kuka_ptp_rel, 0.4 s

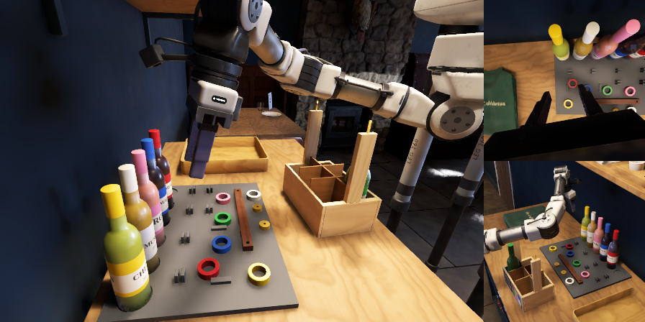R joints 30 101 -74 84 88 -96 47, 837 129 273, 26 3 -96, 13 -99 0, 52. Torso joints 683. Base. Camera 829 481 427, -17 -90 -40, -98 18 2

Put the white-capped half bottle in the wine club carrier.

PTP_REL {A1 -6.72, A2 0.13, A3 -2.16, A4 -22.82, A5 -2.37, A6 1.09, A7 -13.96}
